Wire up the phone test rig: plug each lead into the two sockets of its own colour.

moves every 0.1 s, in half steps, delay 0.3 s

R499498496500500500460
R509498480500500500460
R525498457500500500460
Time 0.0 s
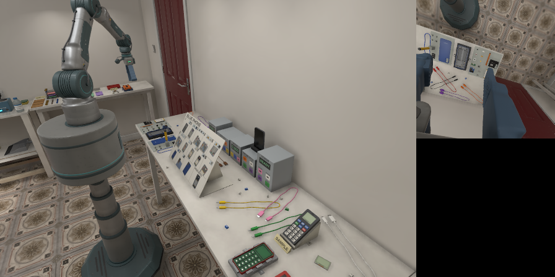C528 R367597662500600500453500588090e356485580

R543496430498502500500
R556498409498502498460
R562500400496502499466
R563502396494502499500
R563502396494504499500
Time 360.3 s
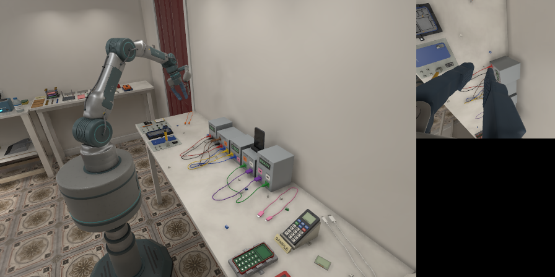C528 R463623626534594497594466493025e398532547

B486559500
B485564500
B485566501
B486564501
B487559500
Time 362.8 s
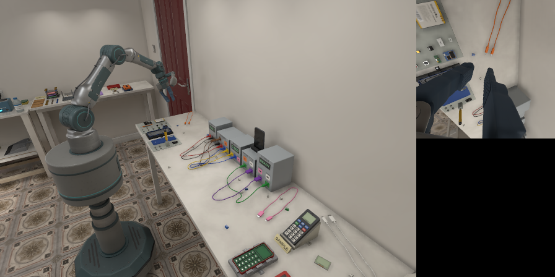C528 R434644676533594497594467493025e367544600

R546600521
R539592516
R532580507
R523564502502500498500
R516548497
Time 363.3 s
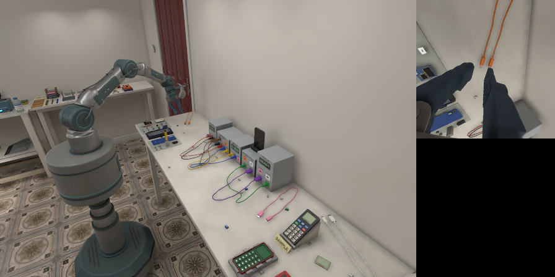C528 R446671682533594497594467492025e377566610

R508526497
hold
hold
hold
hold
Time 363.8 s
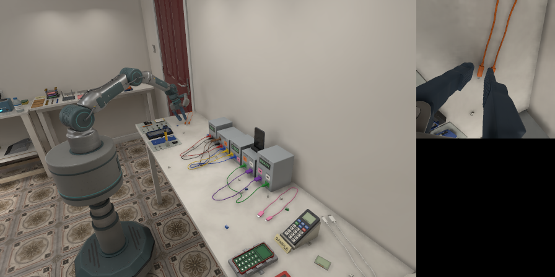C528 R451684682534594497594466492025e382579614

R505514495500500500488
R509532494500498500500
R509538494
R507526495
R503516495502500500500
R503516493
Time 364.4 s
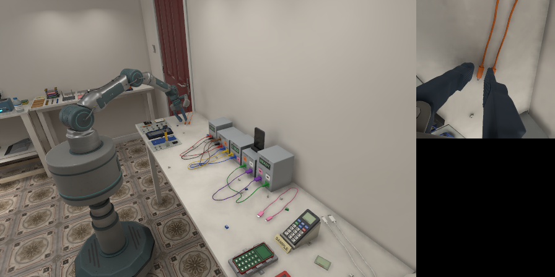C528 R452686682534594497594466492025e383582614

R501512496
R500508498
hold
hold
R500508498500500500496
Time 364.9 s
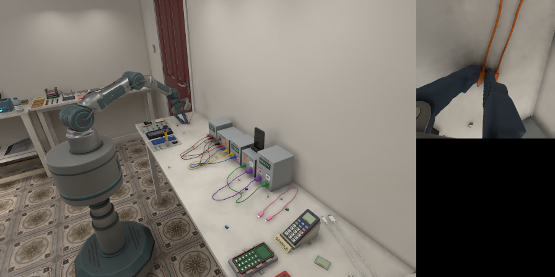C528 R453693681534594498594466493013e384585614

hold
hold
R500508498502500502497
hold
hold
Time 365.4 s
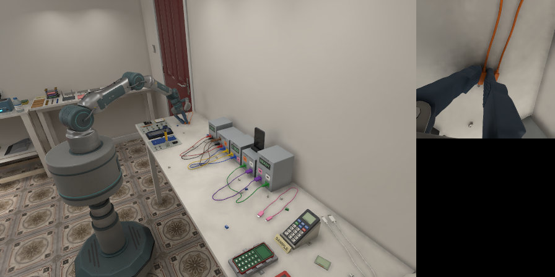C528 R453693681534594497594466493010e384586615

hold
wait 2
R500500498
R500488498
R500472498
R499458496
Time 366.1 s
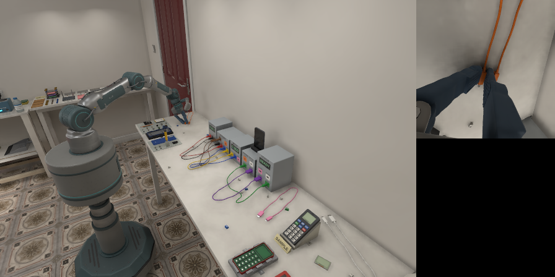C528 R453693681534594497594466492010e384586615

R497466496
R497484496
hold
hold
hold
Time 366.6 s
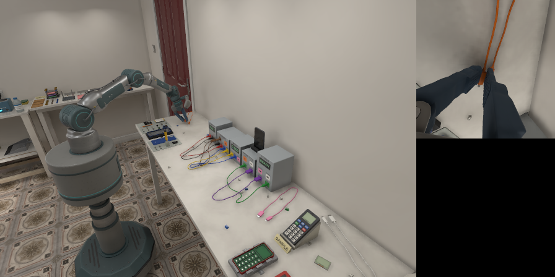C528 R453687681533594498594466492010e383581613

hold
R500466502500498498495
R502434510499498496500
R503398518499498494500
R501386520499498494500
R504372522499496494500
R503366520499496494500
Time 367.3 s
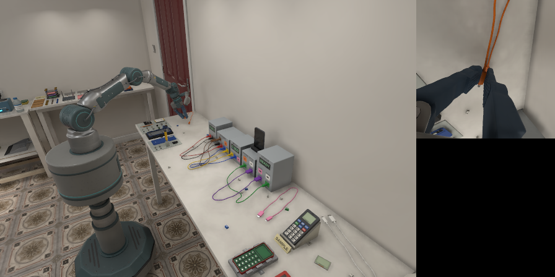C528 R454679683535594498593465493009e382578613

R505364515501496492500
R502362512500496490500
R503360506500494488500
R502360500500492488500
R503362491500492486500
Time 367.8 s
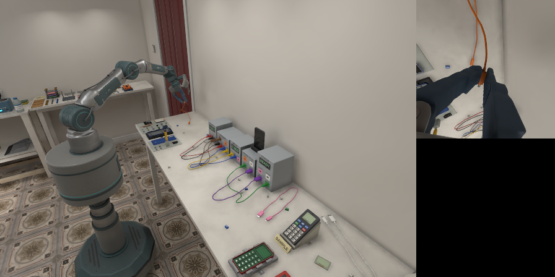C528 R455647689541591499591459497009e378569611

R502360489500492486500
R502362487500492486500
R502362486500492486500
R503362481502492486500
R502362477502492486500
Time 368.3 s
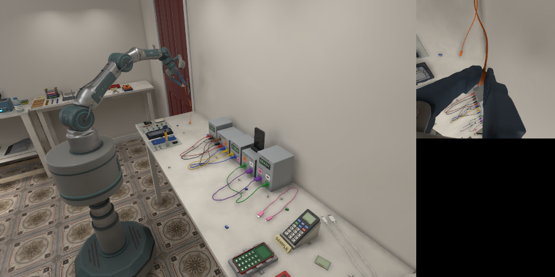C528 R456613689551586502586449503009e373556607

R505362473502490486500
R506364466502490486500
R507366458502490487500
R505372448502490487500
R507382432502488489500
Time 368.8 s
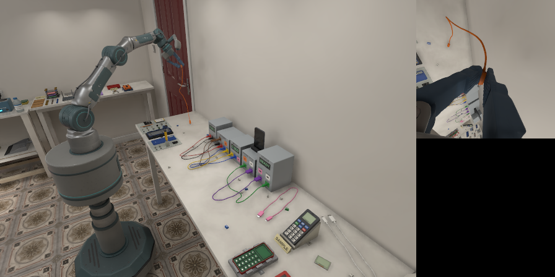C528 R457579684560579507579439509009e369546600

R508392413503486493500
R509404399501486496500
R509414389500486498500
R509430385500488500500
R510440379500488500500
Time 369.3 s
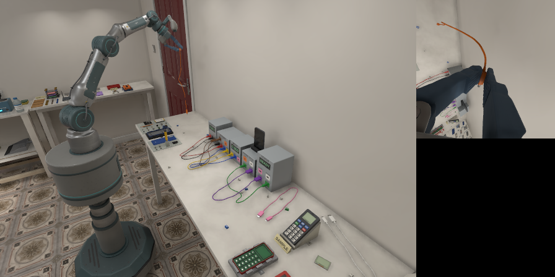C528 R459549669566574515572433516009e365532587

R510458370500490500500
R514474366500492502500
R515488363498496502500
R515494363498496502500
R515498363498496502500
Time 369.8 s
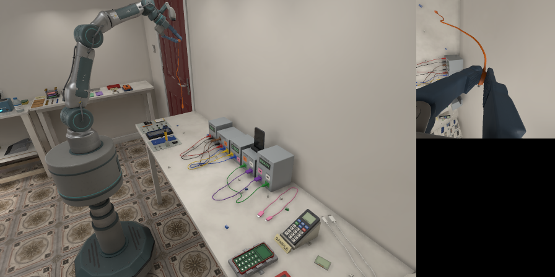C528 R462535639564573522570432524009e357517563

R515498363498496502500
R518502365497496505500
R520504367
R524508366497498505500
R524510366
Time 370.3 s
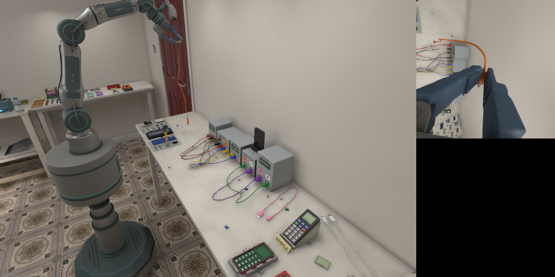C528 R466534605562575524570434527009e347510544

R527510370498498502500
R526510376498498502500
R522510389496498503500
R518510406496498503500
R514506425
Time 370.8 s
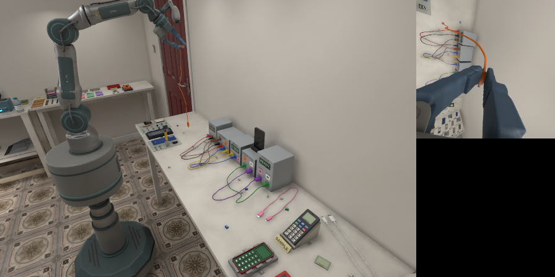C528 R472537572559577526571436530009e344509536

R509502444498500502500
R503500469
hold
hold
hold
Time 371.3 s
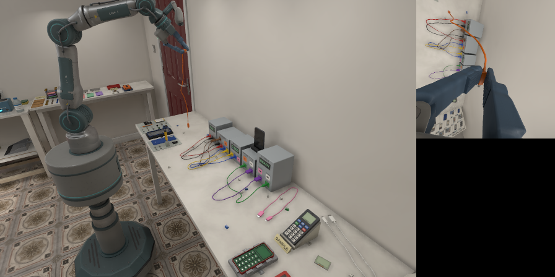C528 R476539551556579525572438532009e347510533

hold
hold
hold
R494498503
R495498505
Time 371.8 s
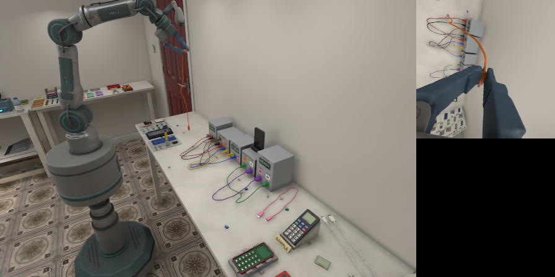C528 R477539551556579525572438532009e348510533

hold
hold
hold
hold
hold
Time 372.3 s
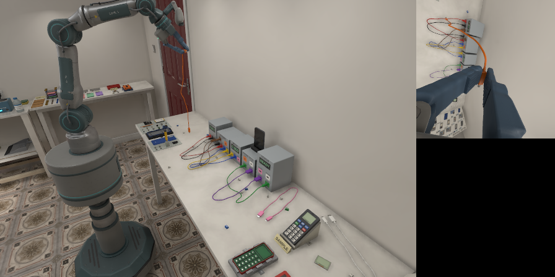C528 R476539552556579525572438532009e347510533

B500498500
B502490500
B505477500
B508462500
B510450500
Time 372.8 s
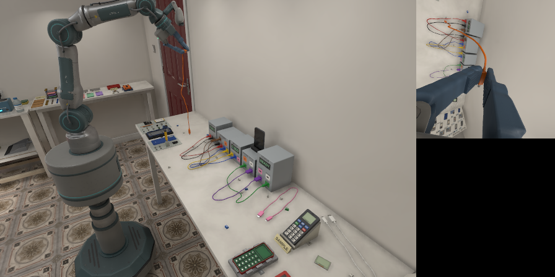C528 R476539552556579525572438532009e348510533

B511441500
B512436500
R494496499 B513435500
B512438500
B511444500
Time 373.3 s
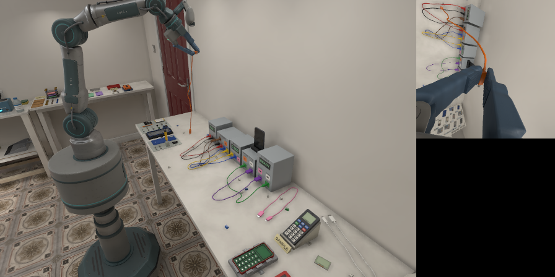C528 R492539534556579525572439532009e361510518

B509453500
B507466500
B504480500
hold
hold
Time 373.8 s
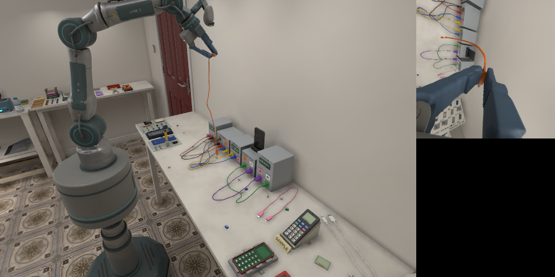C528 R510539512556579525572439532009e379510495

hold
hold
hold
hold
hold
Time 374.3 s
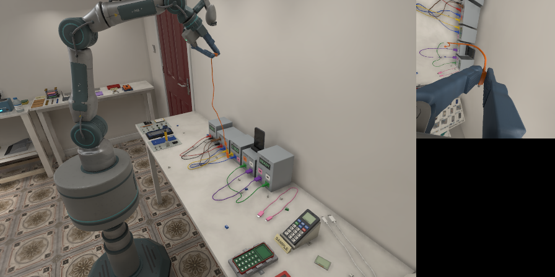C528 R512539510556579525572438532009e383510491

hold
hold
hold
hold
hold
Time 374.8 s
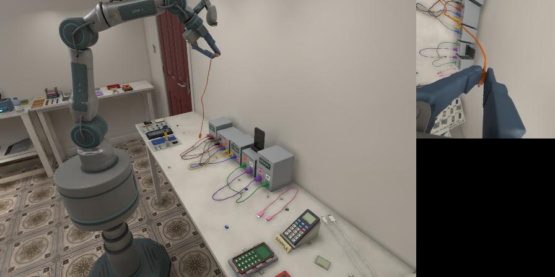C528 R512539510556579525572438532009e383510491

hold
hold
hold
hold
hold
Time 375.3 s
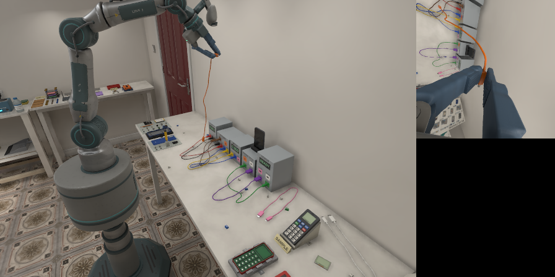C528 R512539510556579525572438532009e383510491

hold
hold
hold
hold
hold
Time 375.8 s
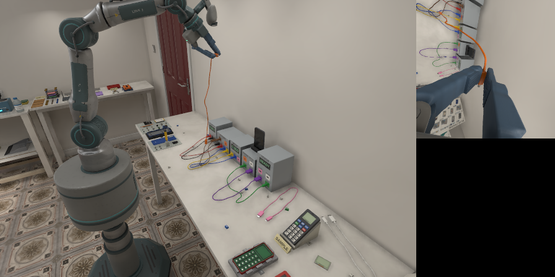C528 R512539510556579525572438532009e383510491

hold
hold
hold
hold
hold
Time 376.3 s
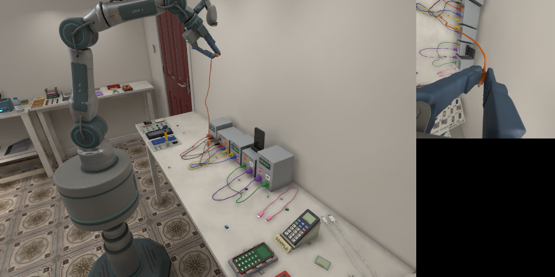C528 R512539510556579525572438532009e383510491

hold
hold
hold
hold
hold
